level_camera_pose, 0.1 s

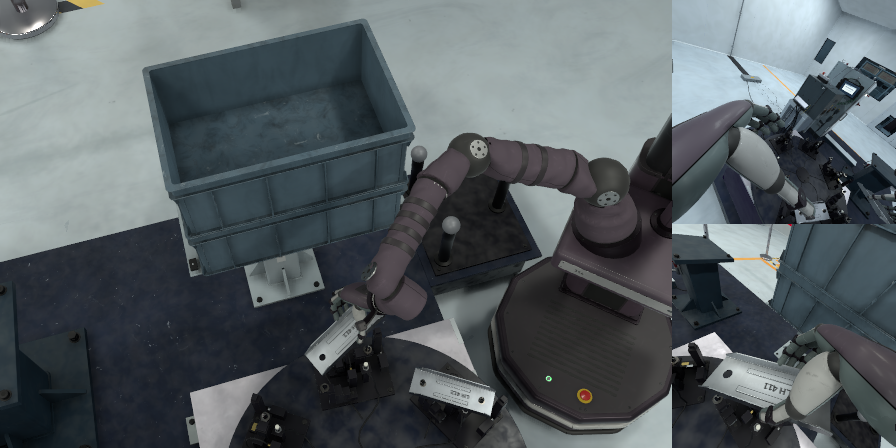R -5 1510 628, -18 96 -21, -62 5 78, 64, tips 14 -5 141, 21 74 140, 4 75 140, -12 75 135, -28 74 121. L 635 1248 405, -88 45 16, 16 -3 99, 114, tips 15 24 137, 21 -109 141, 4 -109 141, -13 -110 136, -28 -111 118. Camera 1728, -2 86 51, 100 2 0
R499877407482596479438505578064t500500500i500500500m500500500r500500500l500500500 L659812351412545516516497599114t500500500i500500500m500500500r500500500l500500500

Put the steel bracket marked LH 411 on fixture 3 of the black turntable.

R500893403482596479437505578050t500529500i499481495m500495498r500497500l500499500 L659812351412544516516497599114
